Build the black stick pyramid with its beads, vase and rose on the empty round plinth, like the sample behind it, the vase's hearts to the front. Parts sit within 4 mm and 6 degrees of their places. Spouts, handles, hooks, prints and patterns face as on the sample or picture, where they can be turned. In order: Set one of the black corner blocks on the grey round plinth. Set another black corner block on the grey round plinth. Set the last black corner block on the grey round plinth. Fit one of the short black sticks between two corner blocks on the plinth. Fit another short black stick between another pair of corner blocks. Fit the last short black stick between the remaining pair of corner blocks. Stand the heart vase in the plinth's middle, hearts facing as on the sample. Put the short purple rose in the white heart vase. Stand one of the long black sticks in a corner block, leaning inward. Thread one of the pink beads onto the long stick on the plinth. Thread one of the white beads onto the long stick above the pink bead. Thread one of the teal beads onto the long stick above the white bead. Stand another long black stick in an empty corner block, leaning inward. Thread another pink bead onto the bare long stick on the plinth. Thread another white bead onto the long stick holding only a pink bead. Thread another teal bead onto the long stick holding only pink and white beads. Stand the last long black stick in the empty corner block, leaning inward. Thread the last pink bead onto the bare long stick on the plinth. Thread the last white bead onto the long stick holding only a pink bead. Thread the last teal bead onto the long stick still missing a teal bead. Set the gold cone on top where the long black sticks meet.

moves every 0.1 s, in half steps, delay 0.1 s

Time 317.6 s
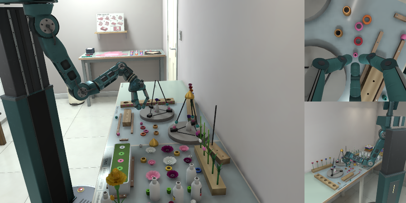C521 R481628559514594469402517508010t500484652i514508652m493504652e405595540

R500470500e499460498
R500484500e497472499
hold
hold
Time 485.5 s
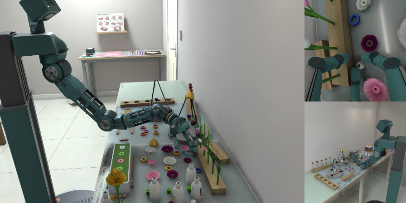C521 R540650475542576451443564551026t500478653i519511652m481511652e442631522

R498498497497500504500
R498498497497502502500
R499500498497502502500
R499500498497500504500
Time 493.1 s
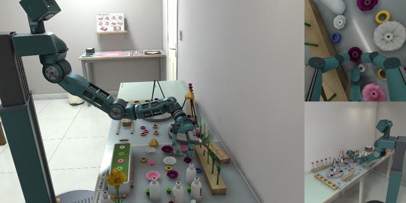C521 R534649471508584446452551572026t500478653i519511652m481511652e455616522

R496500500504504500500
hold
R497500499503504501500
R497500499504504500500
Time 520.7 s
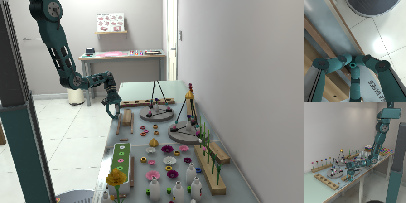C521 R440653583500600500448500585012t500483653i508505653m485509653e396583544

Rt500505497i499499497m506496497
hold
hold
R500496500
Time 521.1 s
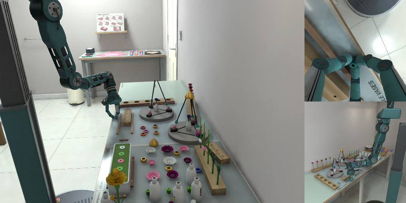C521 R440654583500600500448500585012t500484652i509505652m486508653e396583544

R500492500t500500501i500500502m501499499
R500492500
R500492500t500500501i499499502m502499498
Ri498499501
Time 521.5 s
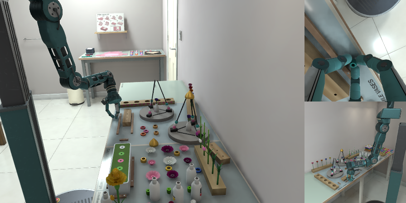C521 R440652583500600500448500585013t500483653i510506653m485508653e395583544

Rt500503499m503498498
Rt500504498i497498498
hold
hold
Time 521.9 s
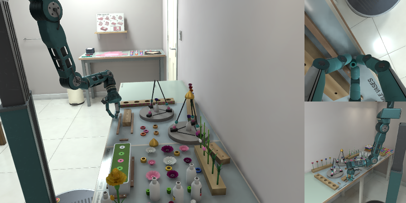C521 R440652583500600500448500585012t500483653i509505655m486508652e395583544

Rt500501499i500500498m500500501
Ri500500497m501500501
Rt500502499i501500497m501499502
Rt500503499i500500497m503498501
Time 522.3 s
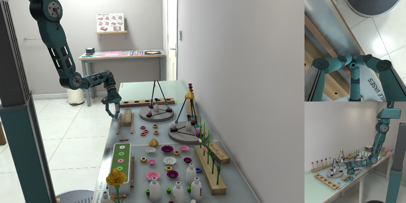C521 R440652583500600500448500585013t500483653i509505653m485509653e395583544

Ri499499498m505497499
R500506500t500503499i498499501m506497497
R500510500
R500508500
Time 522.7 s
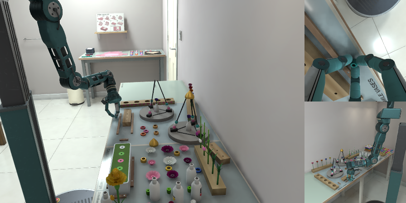C521 R440652583500600500448500585012t500485652i510506651m486508654e395583544

hold
Rt500499500m500500498
Ri495497499m499500497
Rm499501498
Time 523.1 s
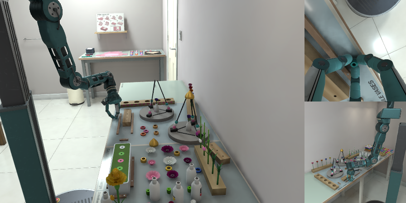C521 R440653583500600500448500585013t500484653i510506653m486508653e396583544

Rt500501500i499499500m501500500
Ri503501500m501499502
Rt500500499i504503501m501500502
Rt500499499i505503500m499500500
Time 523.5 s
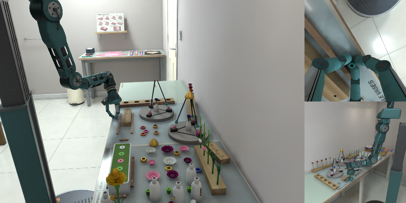C521 R440653583500600500448500585013t500483653i508505653m485509653e396583544

Rt500498500i504502500m499501500
Rt500496500i506503500m496502499
Ri506503500m497502499
Rt500499500m499501499
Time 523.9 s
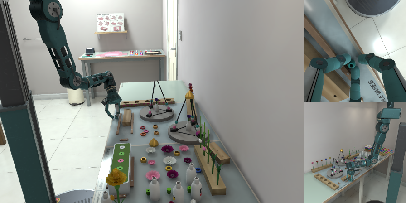C521 R440653583500600500448500585019t500481653i513508653m483510653e396583544

hold
hold
hold
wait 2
R503500498
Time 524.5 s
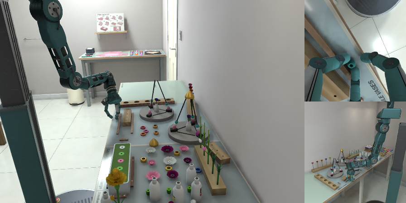C521 R440653583500600500448500585024t500480653i518510653m482510652e396583544

R508500498
hold
hold
hold
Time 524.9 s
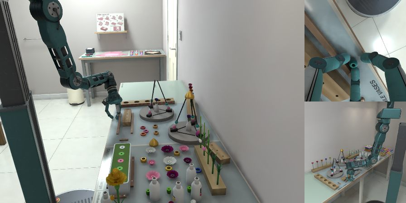C521 R441653583500600500448500585024t500480653i518510653m482510652e396583544

Rt500504500i491495500m504498500
hold
hold
hold
Rt500502500m503498500
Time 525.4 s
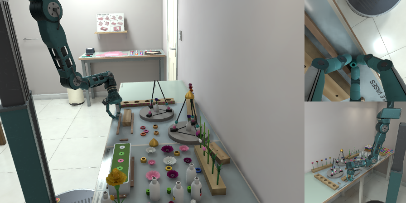C521 R441653583500600500448500585014t500483653i510506653m485509653e396583544

Rt500503499m504497499
Rt500504499i499499499m506497499
Rt500505498i498499499m506496498
Ri497499498m506496497
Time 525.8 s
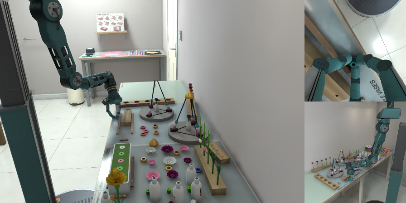C521 R441653583500600500448500585012t500484653i510506653m486508653e396583544

Rt500505497i497498498m506496496
hold
hold
R500498500
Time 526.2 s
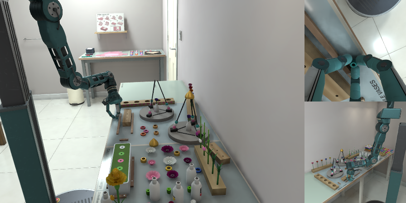C521 R441653583500600500448500585012t500484652i509505652m486508653e396583544

R500496500
R500496500
R500496500
hold
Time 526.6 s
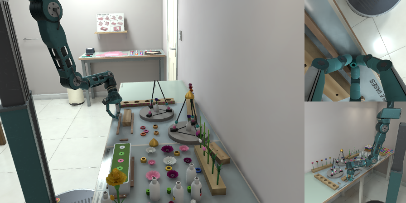C521 R441653583500600500448500585012t500484652i509505652m486508653e396583544

hold
hold
R502488499
R504476500
R509466500
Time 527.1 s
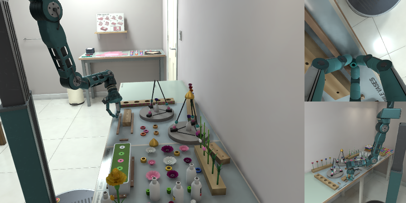C521 R441651583500600500448500585012t500484652i509505652m486508653e396583544

R516462500
R524460502501500502500
R529460502
R528464500
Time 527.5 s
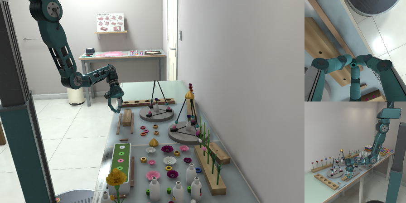C521 R445642583499600500448499585012t500484652i509505652m486508653e397583545

R521472500
R512484500
hold
R500500500
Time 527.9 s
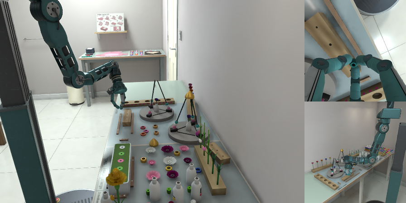C521 R449637583499600500448499585012t500484652i509505652m486508653e399582546

hold
R501498502
R508488502498496501500
R519476505497490504500
R540462510497482506500
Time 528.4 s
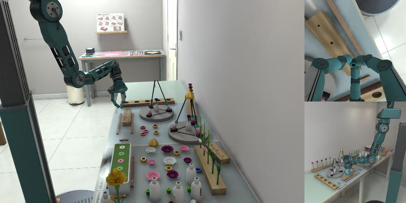C521 R450636584499600500446500584012t500484652i509505652m486508653e400582547

R559448515494474510500
R568440519493470513500
R571436520493468513500
R572434517494466510500
